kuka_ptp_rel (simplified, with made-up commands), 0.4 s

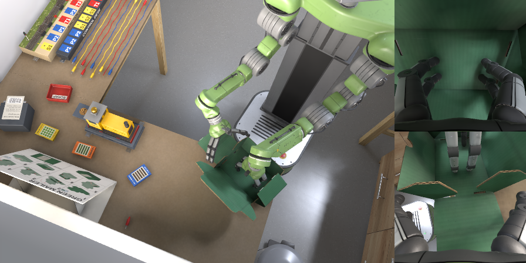R joints 13 -31 78 56 84 -114 50, 504 -111 841, 27 68 -68, 94 -34 3, 126, tips 19 -101 127, 18 102 129, -18 102 129, -18 -102 129. L joints -21 10 68 28 49 -133 -35, 552 19 837, 0 0 -100, 25 97 0, 78, tips 18 47 146, 18 -47 146, -18 -47 146, -18 47 146. Torso joints 624. Base. Camera 1019 27 2281, -33 -19 -92, -55 84 2

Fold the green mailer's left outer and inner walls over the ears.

R: PTP_REL {A1 -1.08, A2 11.16, A3 -3.66, A4 -9.47, A5 1.55, A6 -1.03, A7 -0.06}
L: GRIP(76.5)
L: SET_index({index_x 0.0, index_y 1.6, index_z 0.7})
L: SET_middle({middle_x 0.0, middle_y -0.3, middle_z 0.9})
L: SET_ring({ring_x 0.0, ring_y 0.1, ring_z 1.1})
